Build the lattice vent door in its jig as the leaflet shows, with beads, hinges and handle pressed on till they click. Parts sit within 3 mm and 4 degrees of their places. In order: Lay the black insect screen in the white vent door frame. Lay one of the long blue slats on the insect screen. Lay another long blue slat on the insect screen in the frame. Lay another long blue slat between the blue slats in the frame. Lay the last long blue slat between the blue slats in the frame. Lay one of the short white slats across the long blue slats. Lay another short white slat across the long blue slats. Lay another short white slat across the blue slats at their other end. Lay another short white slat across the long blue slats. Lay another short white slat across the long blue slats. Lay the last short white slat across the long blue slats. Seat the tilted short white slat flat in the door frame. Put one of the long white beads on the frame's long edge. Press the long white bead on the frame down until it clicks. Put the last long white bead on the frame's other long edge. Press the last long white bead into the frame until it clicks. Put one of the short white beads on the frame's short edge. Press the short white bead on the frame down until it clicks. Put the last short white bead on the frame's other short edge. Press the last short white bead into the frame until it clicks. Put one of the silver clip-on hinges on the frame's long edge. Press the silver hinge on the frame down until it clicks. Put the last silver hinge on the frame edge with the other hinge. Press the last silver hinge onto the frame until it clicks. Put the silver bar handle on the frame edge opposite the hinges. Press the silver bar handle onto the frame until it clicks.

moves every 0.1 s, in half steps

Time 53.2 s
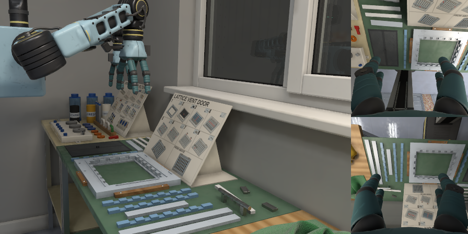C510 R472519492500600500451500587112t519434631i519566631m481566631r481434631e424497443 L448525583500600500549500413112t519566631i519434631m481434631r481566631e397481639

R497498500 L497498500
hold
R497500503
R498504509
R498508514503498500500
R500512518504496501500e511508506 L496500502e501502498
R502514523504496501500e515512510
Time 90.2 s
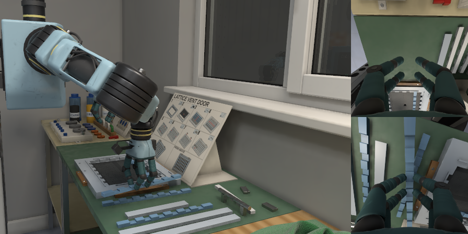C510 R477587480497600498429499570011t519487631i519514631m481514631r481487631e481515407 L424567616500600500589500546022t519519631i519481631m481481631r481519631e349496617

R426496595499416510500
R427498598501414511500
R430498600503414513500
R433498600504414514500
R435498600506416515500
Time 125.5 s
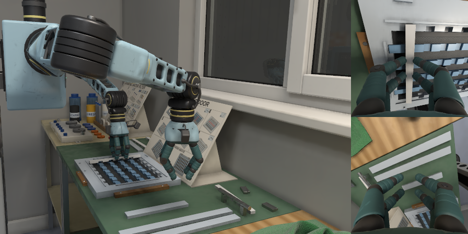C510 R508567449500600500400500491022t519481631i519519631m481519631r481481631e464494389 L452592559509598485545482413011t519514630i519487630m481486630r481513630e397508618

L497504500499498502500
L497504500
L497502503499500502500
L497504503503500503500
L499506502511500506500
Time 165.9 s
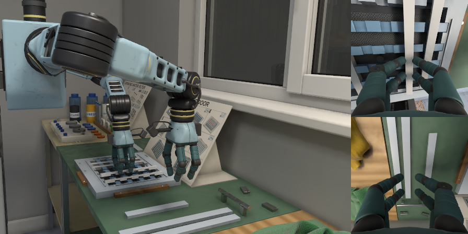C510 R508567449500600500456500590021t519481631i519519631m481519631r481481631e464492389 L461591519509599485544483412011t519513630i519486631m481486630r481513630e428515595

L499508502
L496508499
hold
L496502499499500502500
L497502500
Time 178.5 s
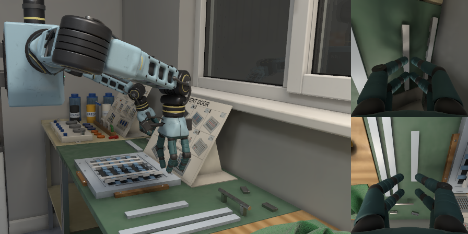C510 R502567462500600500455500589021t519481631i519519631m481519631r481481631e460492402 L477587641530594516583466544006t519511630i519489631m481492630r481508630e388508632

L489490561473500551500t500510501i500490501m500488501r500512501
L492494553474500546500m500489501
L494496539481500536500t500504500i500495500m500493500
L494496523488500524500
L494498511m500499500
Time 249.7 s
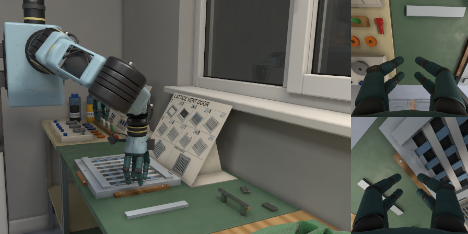C510 R478587487500600500511500599031t519476631i519523631m481523631r481477631e472509414 L418567629500600500546500411022t519519631i519481631m481481631r481519631e343496629

R579500389500418500500
R563500396500428500500
R548498415498442499500
R530498439500458497500
R518500460498474499500
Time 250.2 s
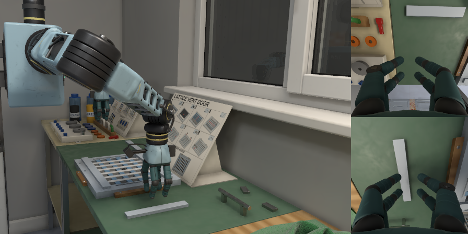C510 R492587466500600501460499592031t519476631i519524631m481524631r481477631e462498403 L418567629500600500546500411022t519519631i519481631m481481631r481519631e343496629

R508502478498486499500
R502504491
hold
R497502500
hold
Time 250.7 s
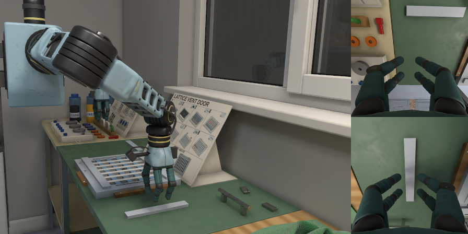C510 R493587463500600500454500589031t519476631i519524631m481524631r481477631e461498403 L418567629500600500546500411022t519519631i519481631m481481631r481519631e343496629

hold
R498500499
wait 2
R498516499
R497532500
R497544500
R497544500
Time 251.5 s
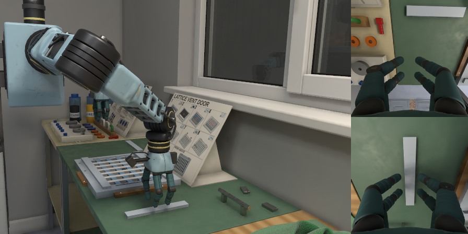C510 R493592463500600500455500589031t519476631i519524631m481524631r481477631e462500404 L418567629500600500546500411022t519519631i519481631m481481631r481519631e343496629

R498538499
R500526500
R498514499
hold
hold
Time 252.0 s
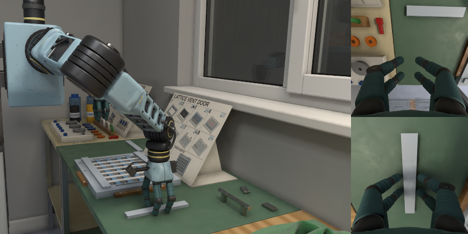C510 R493597463500600500455500589031t519476631i519523631m481523631r481476631e464502405 L418567629500600500546500411022t519519631i519481631m481481631r481519631e343496629

hold
Rt500505500i500495500m500495500r500505500
hold
Rt500505500r500505500
Rt500505500i500495500m500495500r500505500
Rt500501500i500498500m500498500r500502500
Rt500505498i500492497m500492497r500508497
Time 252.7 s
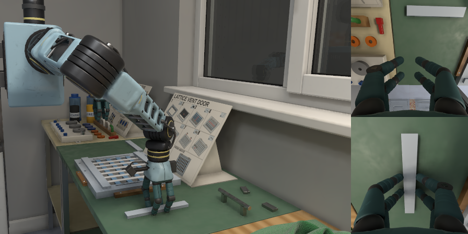C510 R493597463500600500455500589022t519481631i519520631m481519631r481481631e464502405 L418567629500600500546500411022t519519631i519481631m481481631r481519631e343496629

Rt500508497i500486495m500486495r500514495
Rt500511495i500483493m500483493r500517493
Rt500510496i500484494r500516494
Rm500484494
Rt500509497
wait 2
R498488499
R497474500
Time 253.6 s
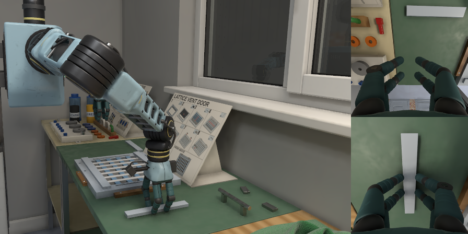C510 R493597463500600500455500589021t519482630i519519631m481519631r481482631e464502405 L418567629500600500546500411022t519519631i519481631m481481631r481519631e343496629

R494454513
R484446531
R468454567500500503500
R455468598
R445482626499498504500e568554565
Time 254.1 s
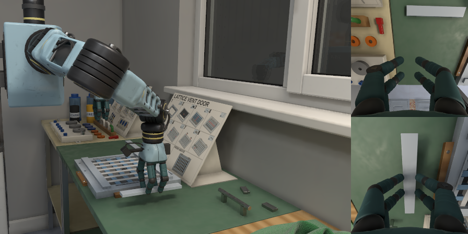C510 R487587476499600500455500589021t519482630i519519631m481519631r481482631e466503407 L418567629500600500546501411022t519519631i519481631m481481631r481519631e343496629

R440490638e577562585
R443496625
R451498602
R465506570
R477514546502500501500
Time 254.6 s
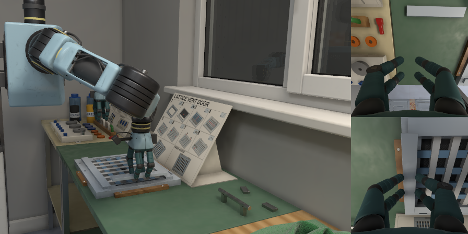C510 R477587499498600499454500589021t519482630i519519631m481519631r481482631e480515425 L418567629500600500546500411022t519519631i519481631m481481631r481519631e343496629

R488516521
R494512508
R497506500
hold
hold
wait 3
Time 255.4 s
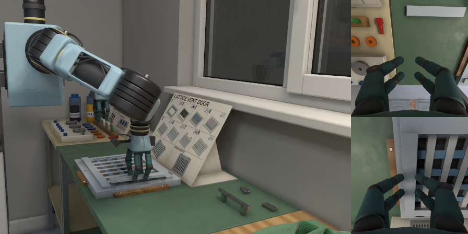C510 R475589502498600499454500589021t519482630i519519631m481519631r481482631e481518428 L418567629500600500546500411022t519519631i519481631m481481631r481519631e343496629

hold
R500502497
R500506497
R500510497
R500508497
R501504496
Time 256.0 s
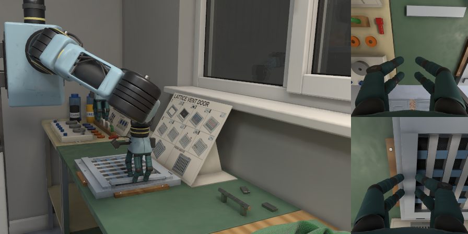C510 R475591502498600499454500589021t519482630i519519631m481519631r481482631e481518428 L418567629500600500546500411022t519519631i519481631m481481631r481519631e343496629

R502500494
R502500494
hold
R498502499
R497504500500500497500
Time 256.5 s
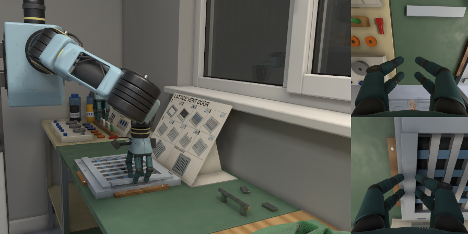C510 R476591502498600499454500589021t519482630i519519631m481519631r481482631e480518428 L418567629500600500546500411022t519519631i519481631m481481631r481519631e343496629

R497506500501500496500
hold
hold
R498500499501500498500
hold
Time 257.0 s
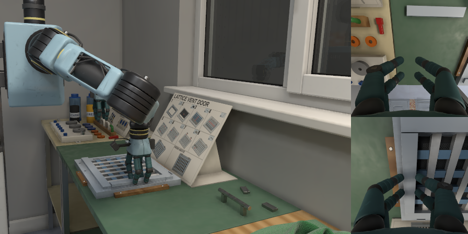C510 R476592502500600500454500589021t519482630i519519631m481519631r481482631e480518428 L418567629500600500546500411022t519519631i519481631m481481631r481519631e343496629

hold
Rt500507498i500487495m500487495r500513495
Rt500503500i500495499m500495499r500505499
Rt500499500i500501500m500501500r500499500
Rt500497500i500503500m500503500r500497500
Ri500503500
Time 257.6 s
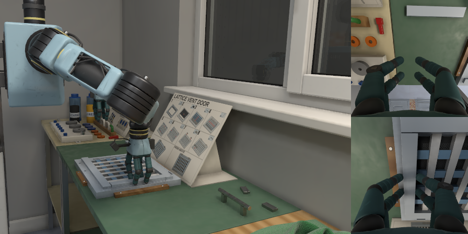C510 R476592502500600500454500589025t519480631i519521631m481521631r481480631e480518428 L418567629500600500546500411022t519519631i519481631m481481631r481519631e343496629

hold
Ri500500501r500501500
R500490497t500503500i500494499m500494499r500506499
R500480497i500497500m500497500r500503500
R498480499t500504500i500495500m500496500r500504500
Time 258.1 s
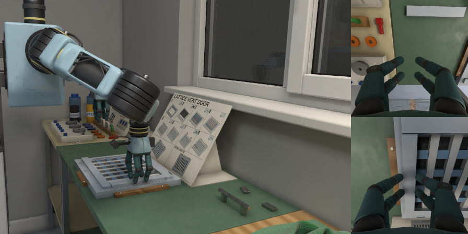C510 R476590502500600500454500589022t519481631i519519631m481519630r481482631e480518427 L418567629500600500546500411022t519519631i519481631m481481631r481519631e343496629

Rt500504500i500496500m500497500r500504500
Rt500504500i500495500m500496500
Rt500504500i500495500r500504500
Rt500504500i500495500m500496500r500504500
Rt500504500i500495500
